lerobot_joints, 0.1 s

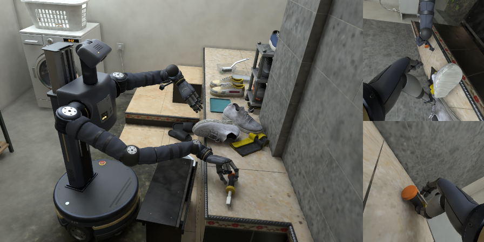R joints 73 7 -77 51 -12 -66 63, 819 -137 711, 54 -53 -66, 79 5 61, 35, tips 15 22 125, 24 72 125, 6 72 126, -10 40 66, -22 39 60. L joints 81 55 -54 121 65 -76 -18, 553 199 870, 62 29 -73, -42 91 1, 96, tips 15 12 123, 21 -106 124, 4 -107 125, -12 -107 122, -27 -101 104. Torso joints 400. Base. Camera 827 -1069 1564, -22 82 -53, 95 30 6
{"right_j1.pos": 72.5, "right_j2.pos": 7.2, "right_j3.pos": -77.4, "right_j4.pos": 51.0, "right_j5.pos": -11.6, "right_j6.pos": -65.7, "right_j7.pos": 63.1, "right_grip.pos": 37, "right_thumb_x.pos": 15.0, "right_thumb_y.pos": 21.7, "right_thumb_z.pos": 124.7, "right_index_x.pos": 23.7, "right_index_y.pos": 72.0, "right_index_z.pos": 125.4, "right_middle_x.pos": 5.9, "right_middle_y.pos": 72.2, "right_middle_z.pos": 125.7, "right_ring_x.pos": -10.2, "right_ring_y.pos": 40.3, "right_ring_z.pos": 66.0, "right_little_x.pos": -21.5, "right_little_y.pos": 38.9, "right_little_z.pos": 60.0, "left_j1.pos": 80.6, "left_j2.pos": 54.8, "left_j3.pos": -53.7, "left_j4.pos": 120.6, "left_j5.pos": 65.4, "left_j6.pos": -75.6, "left_j7.pos": -18.2, "left_grip.pos": 100, "left_thumb_x.pos": 14.7, "left_thumb_y.pos": 11.7, "left_thumb_z.pos": 123.1, "left_index_x.pos": 21.2, "left_index_y.pos": -105.8, "left_index_z.pos": 124.2, "left_middle_x.pos": 3.8, "left_middle_y.pos": -106.7, "left_middle_z.pos": 125.1, "left_ring_x.pos": -12.3, "left_ring_y.pos": -106.7, "left_ring_z.pos": 121.7, "left_little_x.pos": -27.1, "left_little_y.pos": -101.0, "left_little_z.pos": 104.0, "t1.pos": 400.2, "forward.pos": 0.0, "left.pos": 0.0, "turn_left.pos": 0.0}

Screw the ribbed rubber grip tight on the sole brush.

{"right_j1.pos": 72.3, "right_j2.pos": 5.9, "right_j3.pos": -77.5, "right_j4.pos": 47.9, "right_j5.pos": -12.2, "right_j6.pos": -63.8, "right_j7.pos": 63.9, "right_grip.pos": 37, "right_thumb_x.pos": 15.2, "right_thumb_y.pos": 21.6, "right_thumb_z.pos": 124.7, "right_index_x.pos": 23.7, "right_index_y.pos": 71.8, "right_index_z.pos": 125.7, "right_middle_x.pos": 5.9, "right_middle_y.pos": 72.5, "right_middle_z.pos": 125.8, "right_ring_x.pos": -10.4, "right_ring_y.pos": 40.3, "right_ring_z.pos": 65.4, "right_little_x.pos": -21.2, "right_little_y.pos": 38.9, "right_little_z.pos": 60.1, "left_j1.pos": 80.6, "left_j2.pos": 54.8, "left_j3.pos": -53.7, "left_j4.pos": 120.6, "left_j5.pos": 65.4, "left_j6.pos": -75.6, "left_j7.pos": -18.3, "left_grip.pos": 100, "left_thumb_x.pos": 14.7, "left_thumb_y.pos": 11.8, "left_thumb_z.pos": 123.2, "left_index_x.pos": 21.1, "left_index_y.pos": -106.4, "left_index_z.pos": 123.9, "left_middle_x.pos": 4.0, "left_middle_y.pos": -106.5, "left_middle_z.pos": 124.9, "left_ring_x.pos": -12.4, "left_ring_y.pos": -106.7, "left_ring_z.pos": 121.7, "left_little_x.pos": -27.6, "left_little_y.pos": -104.4, "left_little_z.pos": 102.3, "t1.pos": 400.2, "forward.pos": -0.1, "left.pos": 0.0, "turn_left.pos": 0.0}
